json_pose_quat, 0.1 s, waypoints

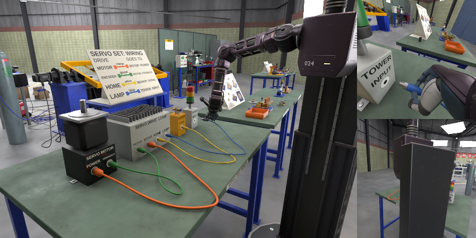R 150 -576 61, 23 -45 -86, -94 -32 -9, 5, tips 14 25 91, 15 47 93, 5 38 53, -9 36 47, -18 35 43. Base. Camera 1055 378 471, -56 -77 -29, -81 59 -1
{"arm": {"position": [0.150, -0.576, 0.061], "rotation": [0.115, 0.777, -0.574, 0.233], "gripper": 0.005, "thumb": [0.014, 0.025, 0.091], "index": [0.015, 0.047, 0.093], "middle": [0.005, 0.038, 0.053], "ring": [-0.009, 0.036, 0.047], "little": [-0.018, 0.035, 0.043]}, "base": [0.000, 0.000, 0.000]}

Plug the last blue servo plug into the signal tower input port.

{"arm": {"position": [0.149, -0.575, 0.061], "rotation": [0.116, 0.773, -0.577, 0.235], "gripper": 0.000, "thumb": [0.016, 0.041, 0.083], "index": [0.019, 0.030, 0.081]}, "base": [-0.001, 0.000, 0.000]}
